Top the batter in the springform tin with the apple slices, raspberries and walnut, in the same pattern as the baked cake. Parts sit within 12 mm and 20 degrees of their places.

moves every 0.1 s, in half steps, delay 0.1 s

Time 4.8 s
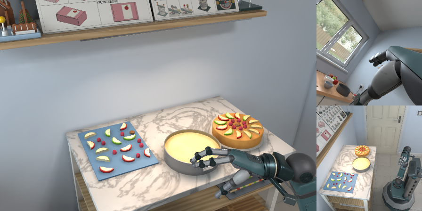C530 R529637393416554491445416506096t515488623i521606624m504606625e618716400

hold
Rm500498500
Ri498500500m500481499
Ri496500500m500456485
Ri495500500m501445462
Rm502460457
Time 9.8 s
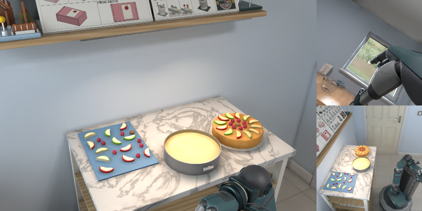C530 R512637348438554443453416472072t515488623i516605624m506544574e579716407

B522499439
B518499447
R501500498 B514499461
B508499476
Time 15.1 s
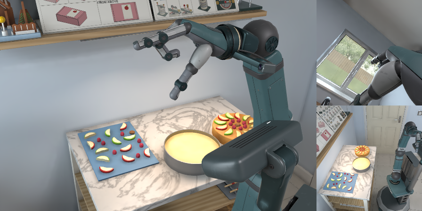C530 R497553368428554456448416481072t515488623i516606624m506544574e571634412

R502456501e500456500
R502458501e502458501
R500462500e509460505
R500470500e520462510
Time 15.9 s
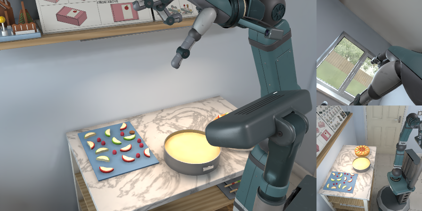C530 R497538368428554456448416481072t515488623i516606624m506544574e574618414

R500498500
hold
hold
hold
R489500503499504497500t500510501i500490501
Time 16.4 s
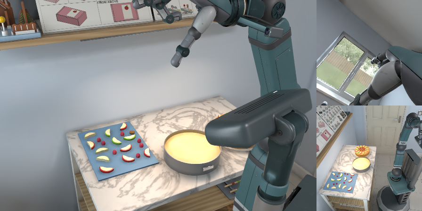C530 R497538368428554456448416481072t515488623i516606624m506544574e574618413

R473506507500508493500t500512501i500489501
R449524516500514488500t500514501i500486501
R430542528498522485500t500512500i500487500
R417560541495526481500t500513500i500487500
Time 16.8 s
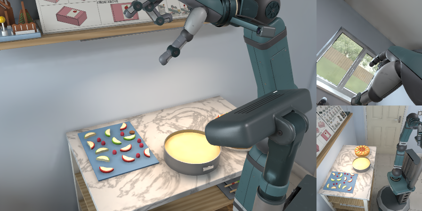C530 R491540370429558460443419484054t515500624i516593625m506544574e572617411

R410572549494528478500t500512500i500488500
R410580558494530478500t500512500i500488500
R414582565493530480500t500510500i500495500
R419582573493530480500t500502500i500496500
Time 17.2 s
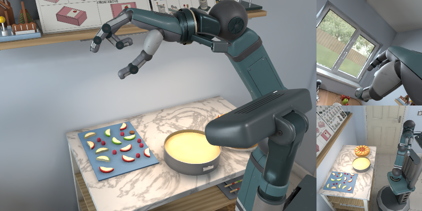C530 R473555379431567471430428500030t515515625i516577625m506544574e574618409

R423582578492528481500t500502500
R428584583492528481500i500497500
R434584587493528484500t501509498i501490498m500500498
R440586590491528483500t500503499i500497499m500500499
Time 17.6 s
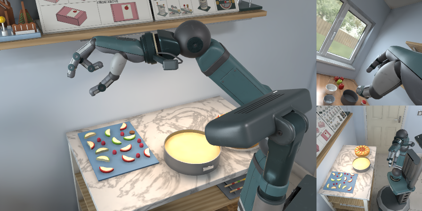C530 R457573395436574480423439519024t515519625i516573625m506544574e574618406

R443586592490528485500t499500500i499502500m500500501
R448586595490526485500t499497501i499505501m500500501
R454586601490526485500
R460586602490526485500
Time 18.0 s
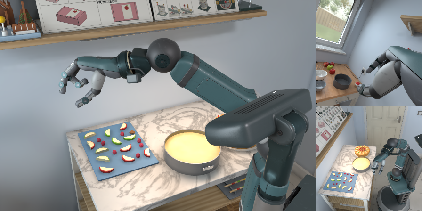C530 R446591413442580486422450537021t515522624i515571625m506543574e571617404

R464588604491526488500
R470588605490526489500
R474588606488526488500
R479588606490526489500
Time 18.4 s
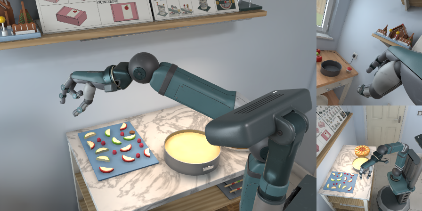C530 R438610433447584490426461555022t515521624i515572625m506543574e565616404

R484590609490524489500
R491590609490524489500
R494590608489524491500
R498590606489524491500
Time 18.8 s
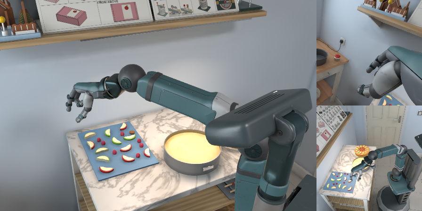C530 R434628455453588491435472570022t515521624i515572625m506543574e558616406

R502592606489524491500
R506594606488524493500
R510594604490522494500
R514596601490522494500
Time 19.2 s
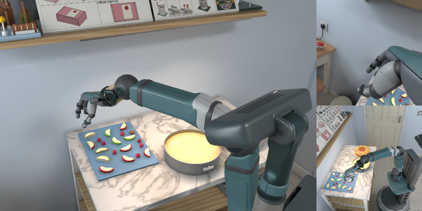C530 R434648476456589491446482582022t515521624i515572625m506543574e550617412

R518598599490522494500
R522602597490520494500
R523602590491520495500
R526606585491518495500
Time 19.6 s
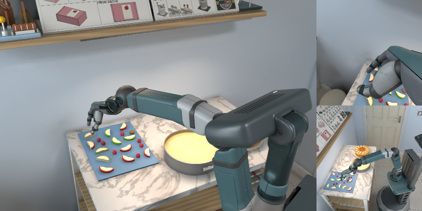C530 R437669496459591490459491591022t515521624i515572625m506543574e542619420

R526608578493516496500
R523608563495514497500
R518602548496510500500
R513576529498506499500
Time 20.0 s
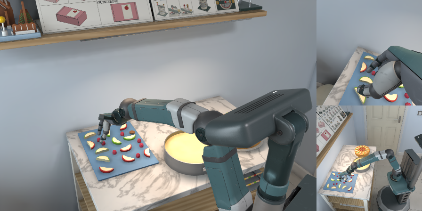C530 R441691511461591490470498595022t515521624i515572625m506543574e535623430

R508550514
R504522505500502500500
hold
R502500501500500500500
